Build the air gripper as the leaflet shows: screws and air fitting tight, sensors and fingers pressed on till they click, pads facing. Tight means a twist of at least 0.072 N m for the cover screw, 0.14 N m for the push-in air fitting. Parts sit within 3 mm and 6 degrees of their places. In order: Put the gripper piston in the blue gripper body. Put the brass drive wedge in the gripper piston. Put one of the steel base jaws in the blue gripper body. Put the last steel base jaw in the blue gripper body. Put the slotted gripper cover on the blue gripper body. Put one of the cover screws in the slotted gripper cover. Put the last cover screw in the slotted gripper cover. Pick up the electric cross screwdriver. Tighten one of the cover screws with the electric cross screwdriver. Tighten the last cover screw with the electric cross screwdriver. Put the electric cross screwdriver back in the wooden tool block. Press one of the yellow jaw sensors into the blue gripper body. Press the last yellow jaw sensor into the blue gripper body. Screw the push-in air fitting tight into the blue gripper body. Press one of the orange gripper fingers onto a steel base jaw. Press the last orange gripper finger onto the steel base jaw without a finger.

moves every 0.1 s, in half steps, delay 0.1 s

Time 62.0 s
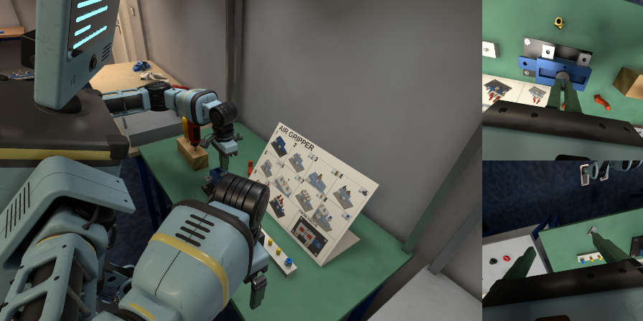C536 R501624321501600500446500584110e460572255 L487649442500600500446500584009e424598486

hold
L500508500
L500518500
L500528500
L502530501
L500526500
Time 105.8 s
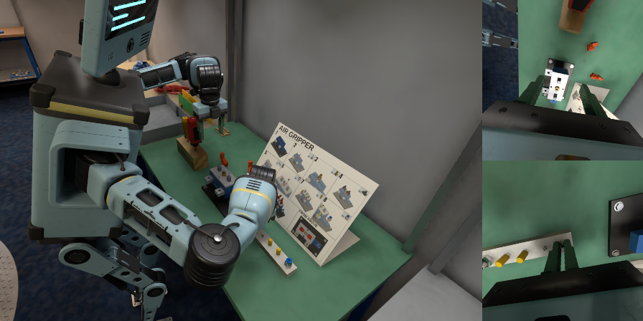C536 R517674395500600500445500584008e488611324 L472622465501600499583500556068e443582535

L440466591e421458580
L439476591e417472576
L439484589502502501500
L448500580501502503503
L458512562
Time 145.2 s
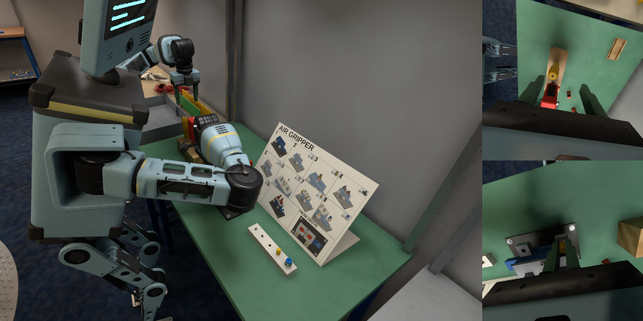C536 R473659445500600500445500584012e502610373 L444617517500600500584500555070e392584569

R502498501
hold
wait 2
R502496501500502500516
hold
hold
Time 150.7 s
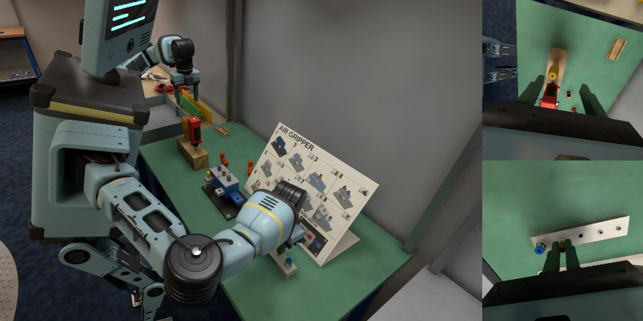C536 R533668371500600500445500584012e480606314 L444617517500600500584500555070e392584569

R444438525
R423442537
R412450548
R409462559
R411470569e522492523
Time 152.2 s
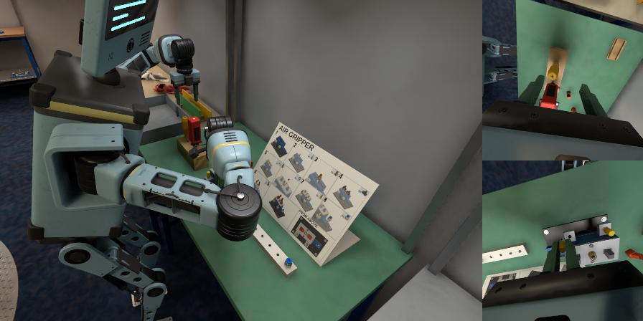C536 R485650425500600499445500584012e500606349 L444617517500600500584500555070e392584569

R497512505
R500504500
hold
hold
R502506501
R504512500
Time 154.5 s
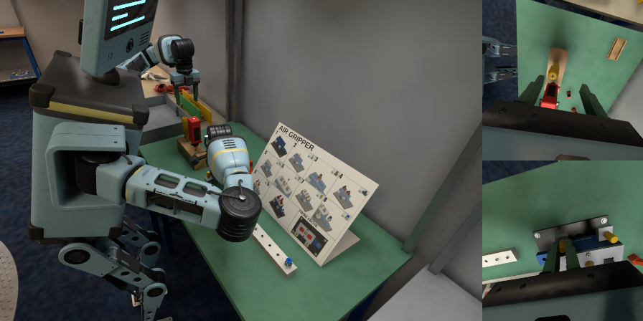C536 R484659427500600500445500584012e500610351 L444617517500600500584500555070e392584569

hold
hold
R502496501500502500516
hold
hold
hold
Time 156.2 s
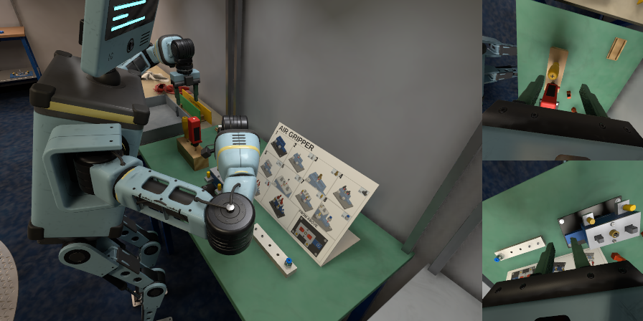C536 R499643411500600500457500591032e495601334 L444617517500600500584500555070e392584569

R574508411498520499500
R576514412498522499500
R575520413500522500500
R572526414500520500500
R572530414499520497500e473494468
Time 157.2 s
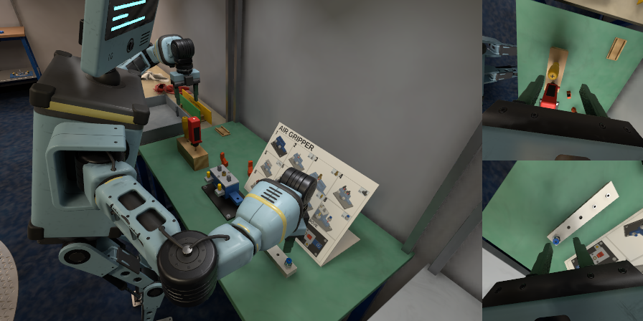C536 R536657365499600500492500600041e479602312 L444617517500600500584500555070e392584569

R509528491499502497500
R501514498
R500504500
hold
hold
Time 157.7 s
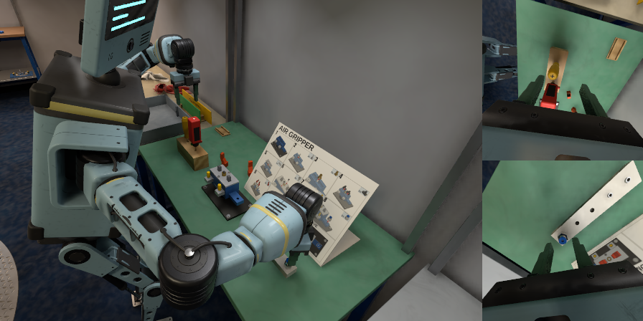C536 R539663362500600500495500600038e479604312 L444617517500600500584500555070e392584569

R502514501
R502528501
R500542500
R500546500
R500536500
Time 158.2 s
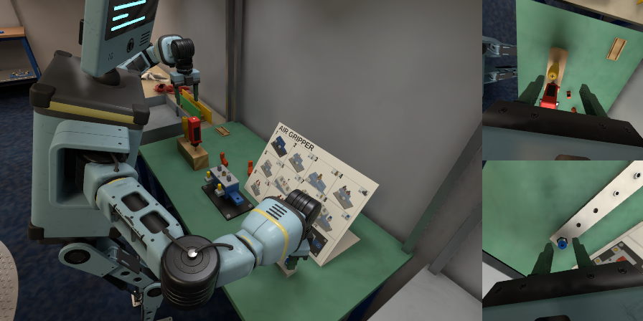C536 R539670362500600500495500600038e479605313 L444617517500600500584500555070e392584569

R500522500
R500510500
hold
hold
R500500500500500500462
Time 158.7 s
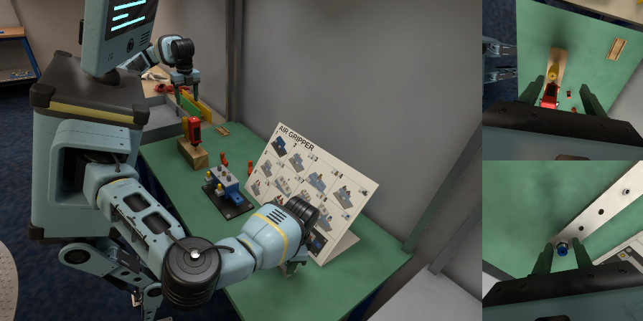C536 R539674362500600500495500600038e480607313 L444617517500600500584500555070e392584569

hold
hold
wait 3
R500490500
R499476502
R495462506
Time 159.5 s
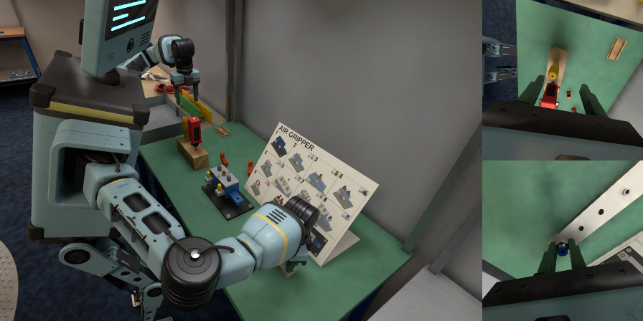C536 R539674362500600500495500600024e480607313 L444617517500600500584500555070e392584569

R489452515499496502500
R475444541499490502500
R458444567500484500500
R446452585500478500500
R440462593501476503500e525492527
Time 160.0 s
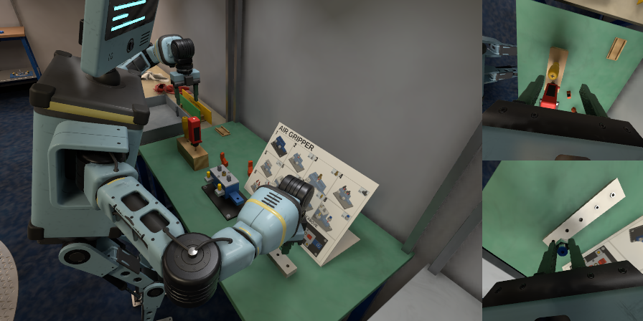C536 R534661370500600500488500599024e481604314 L444617517500600500584500555070e392584569

R439474595501476503500e530494536
R436482596499476502500
R435488598500476500500
R435494598500474500500
R438500597502474501500
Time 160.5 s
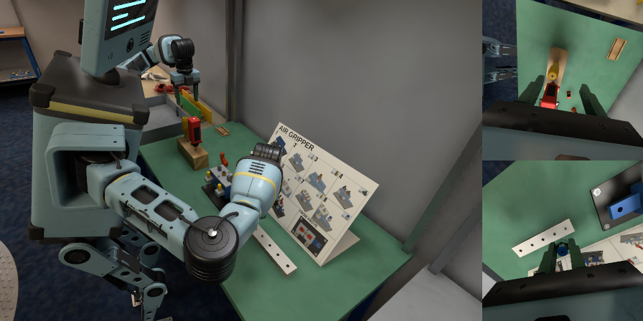C536 R517654396500600499466500594024e489604324 L444617517500600500583500555070e392584569

R440508593501476503500
R447518581499480502500e530510569
R457524564500484500500
R474522538502490501500
R487520518
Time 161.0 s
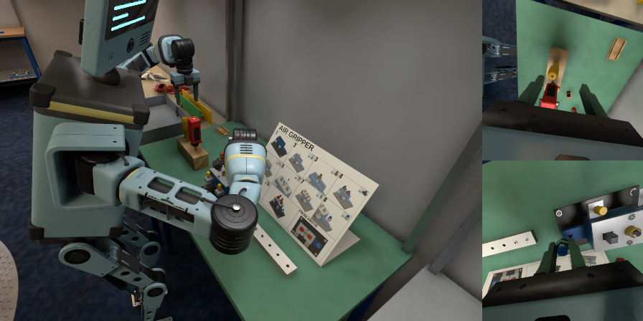C536 R503657419500600499448501585024e498607342 L444617517500600500584500555070e392584569

R497514507500498500500
R499506502
hold
hold
hold
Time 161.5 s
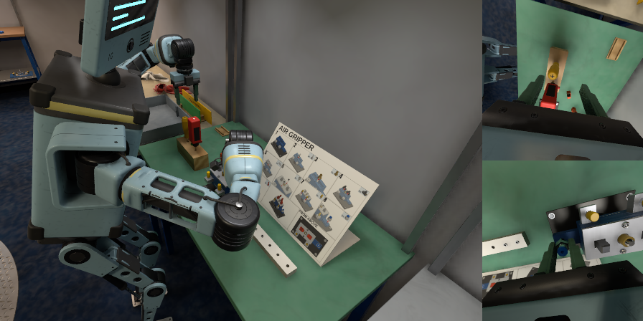C536 R501660422499600499446500584024e498609344 L444617517500600500584500555070e392584569

hold
R501500498
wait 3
R502510501
R502520501
R502520501
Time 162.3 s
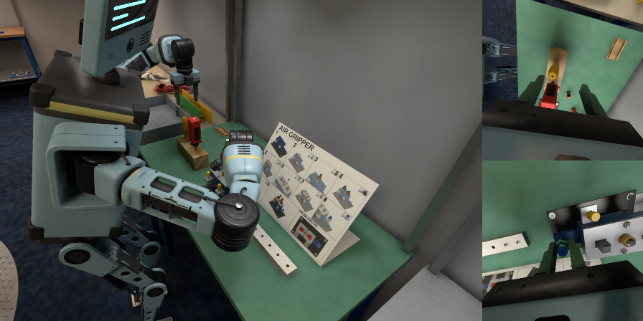C536 R501661421499600499446500584024e498609344 L444617517500600500584500555070e392584569

R500514500
R500508500
hold
hold
R500504500500528500500
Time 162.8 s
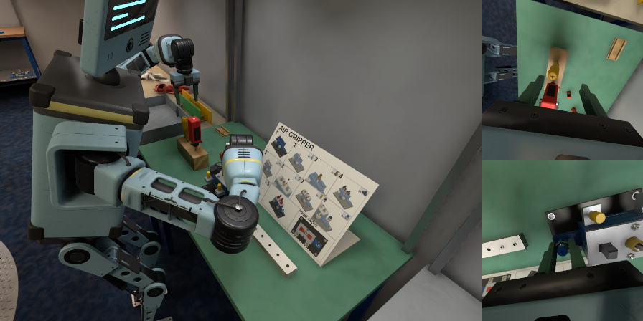C536 R501664421499600499446500584024e498611344 L444617517500600500584500555070e392584569

R500504500500560500500
R500504500500586500500
R500504500498604499500
R500504500498612499500
R500504500498614499500
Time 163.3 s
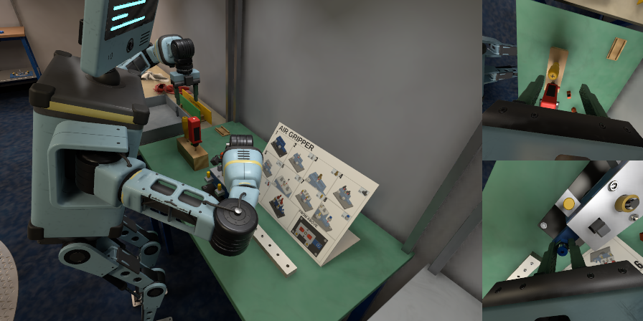C536 R501664421499600500511500599024e497613344 L444617517500600500584500555070e392584569

R500504500498614499500
R502504501498614499500e499506502
R502504501498614499500
R502504501498614499500
R502504501497614501500
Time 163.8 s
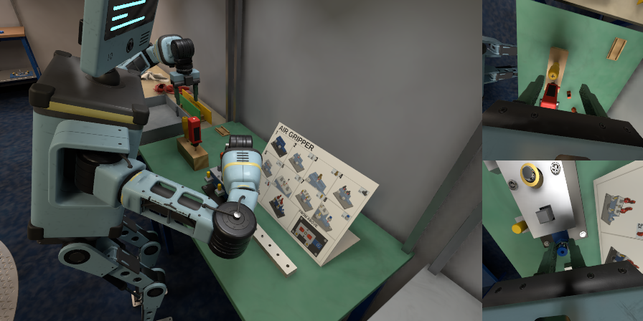C536 R501664421500600500592500540024e497615344 L444617516500600500584500555070e392584569

R502504501497614501500
R502504501498614499500
R502504501498614499500
R504504502498616499500
R504504502498616499500
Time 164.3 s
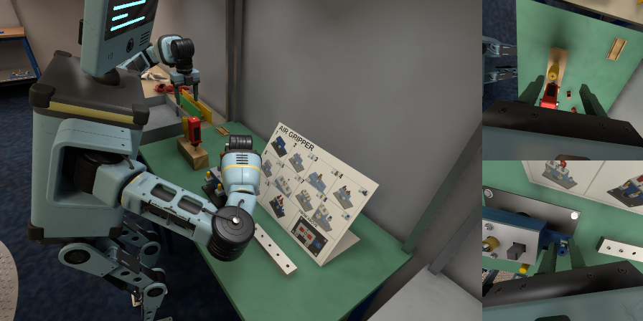C536 R501664421499600500581500441024e496619344 L444617517500600500584500555070e392584569

R504504502498614499500
R504504502498614499500e497510503
R504504502498614499500
R504504502498614499500
R504504500498614499500
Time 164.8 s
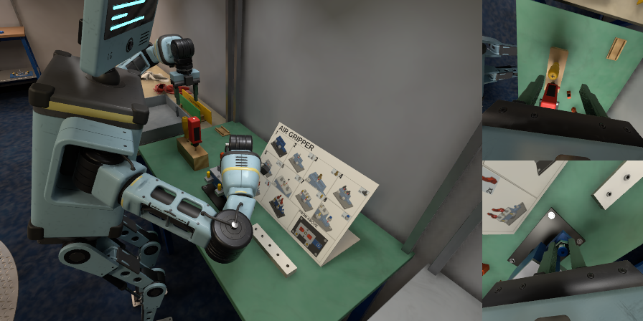C536 R501664421499600500489500401024e495622345 L444617517500600500584500555070e392584569

R504504500496616498500
R504504500496616498500
R504504500498610499500
R503504499498586499500
R503504499498558499500
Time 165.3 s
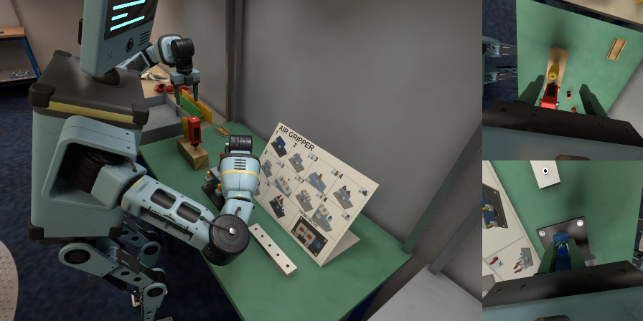C536 R501664421499600500410499457024e493627346 L444617517500600500584500555070e392584569

R503504499498530499500
hold
hold
R503504499500502500514
R503504499500502500508
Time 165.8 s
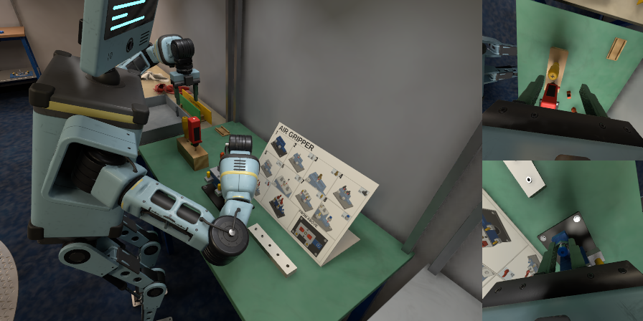C536 R501664421500600500403500474024e493629347 L444617517500600500584500555070e392584569

hold
hold
R499498502500496500500
R499498502500470500500e507484499
R500500500500440500500e514464493
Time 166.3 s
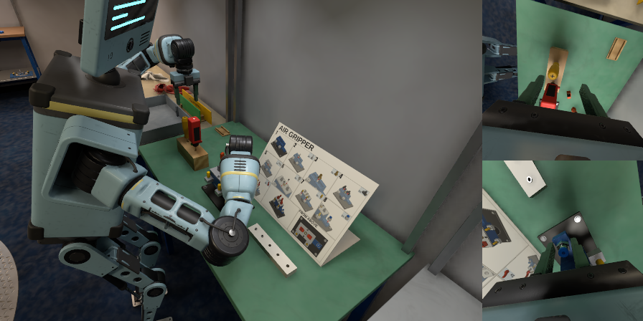C536 R501664422499600500404499471032e493629347 L444617517500600500584500555070e392584569

R501500498500412500500
R501500498502392501500
R500500500502382501500e506478496
R500500500502380501500
R500500500502380501500
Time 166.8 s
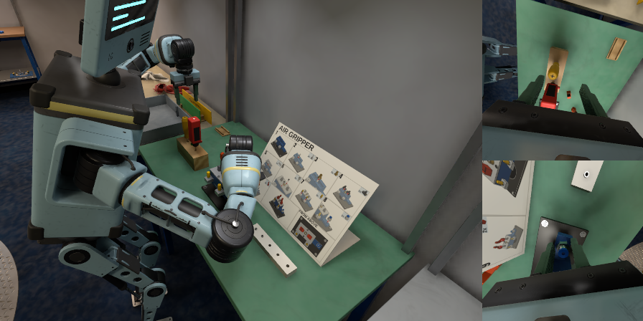C536 R502664421500600500465500406032e495622345 L444617517500600500584500555070e392584569

R500500500502380501500
R500500500502380501500
R500500500502380501500
R500500500502382501500
R500500500502382501500e503482497
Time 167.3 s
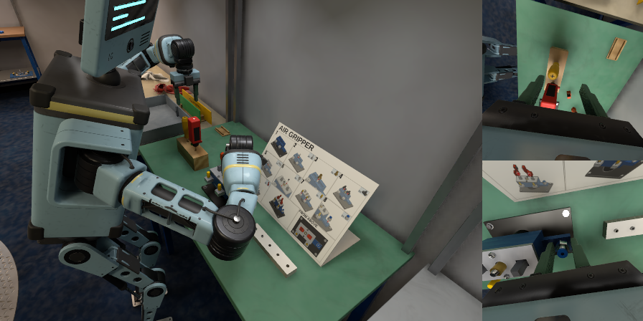C536 R501664421499600500576500435032e496618345 L444617517500600500584500555070e392584569

R500500500502380501500
R500500500502380501500
R500500500502380501500
R500500500503380499500
R500500500502380501500
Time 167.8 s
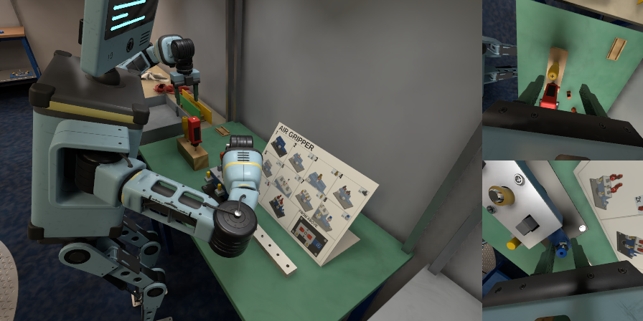C536 R502664421500600500596501529032e497615344 L444617517500600500584500555070e392584569

R500500500502380501500e504484500
R500500500502380501500
R498500499502382501500
R500500500502382501500
R500500500502380501500
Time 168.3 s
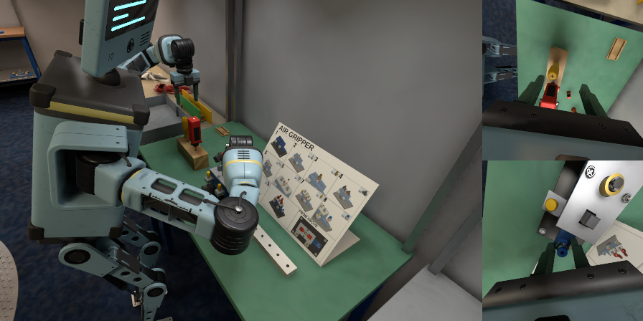C536 R501664421500600500517500599032e497612344 L444617517500600500583500555070e392584569

R500500500502380501500
R500500500502380501500e502486501
R501500498502380501500
R500498500502386501500
R500502500500410500500
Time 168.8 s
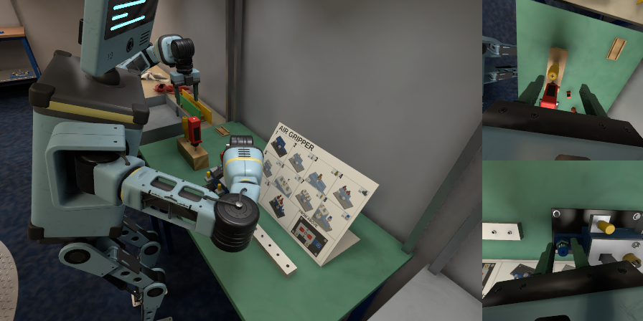C536 R501664421499600500419499559032e498609344 L444617517500600500584500555070e392584569

R502500501500440500485
R500500500500470500500
hold
hold
R503500499500504500500
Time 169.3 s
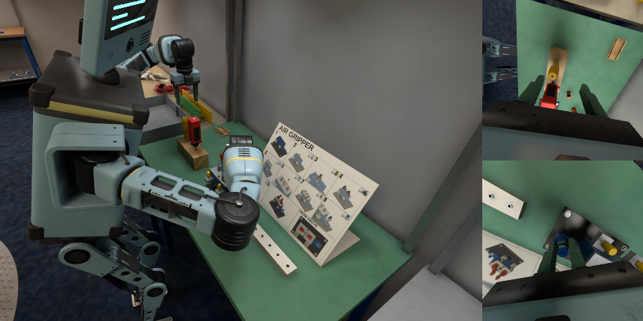C536 R501664422499600499403499524024e498608344 L444617517500600500584500555070e392584569

R503500499500530500500
R503500499498560499490
R503500499498590499500
R501500498498610499500e500502500
R501500498498620499500
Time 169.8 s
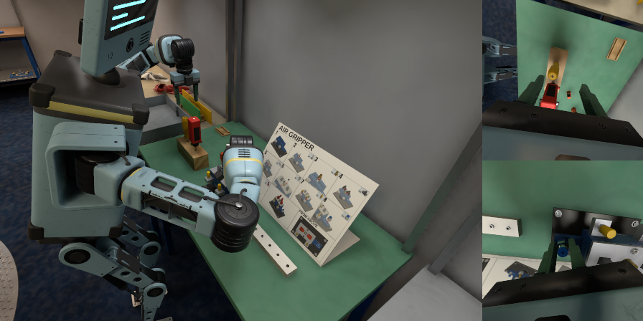C536 R501664421499600500427499568024e498609344 L444617517500600500584500555070e392584569

R500500500498622499500
R500500500496620498500
R500500500496620498500
R500500500498620499500
R502500501498620499500
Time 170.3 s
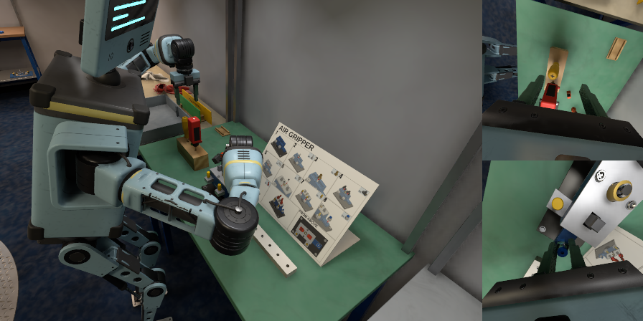C536 R501664421500600500539500592024e497612344 L444617517500600500584500555070e392584569

R502500501497620501500e499504502
R502500501497620501500
R502500501498620499500
R502500501498620499500
R502500501498620499500
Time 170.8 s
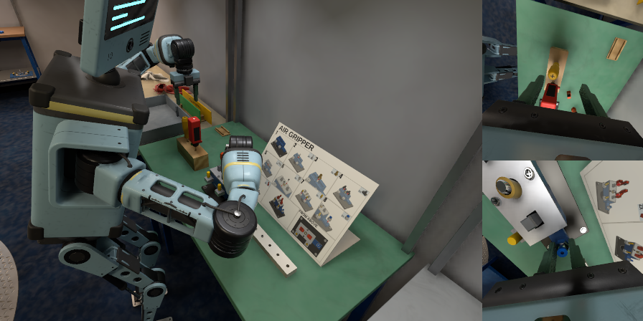C536 R501665421500600500599500516024e497614344 L444617517500600500584500555070e392584569

R502500501498620499500
R502500501498620499500
R504500502498620499500e500508504
R504500502498620499500
R504500502498620499500
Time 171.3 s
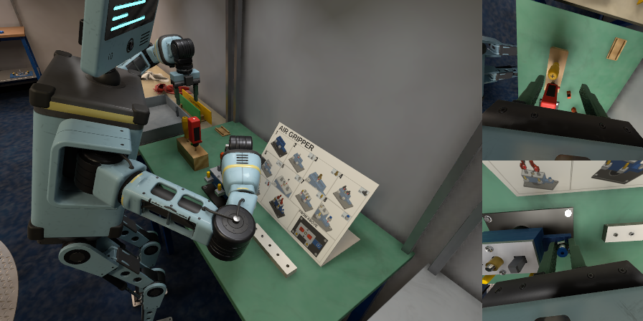C536 R501665421499600500558500419024e496618344 L444617517500600500584500555070e392584569

R504500502498620499500
R504500502496620498500
R504500500496620498500
R504500500498620499500
R504500500498620499500e497510503
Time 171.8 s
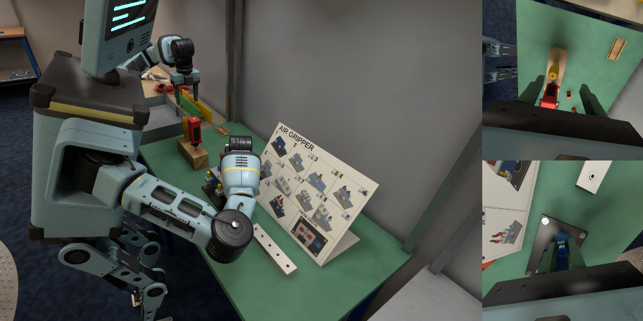C536 R501665421499600500443500418024e495623345 L444617517500600500584500555070e392584569

R503500499496614498500
R503500499497590501500
R503500499497560501500
R503500499498532499500
hold
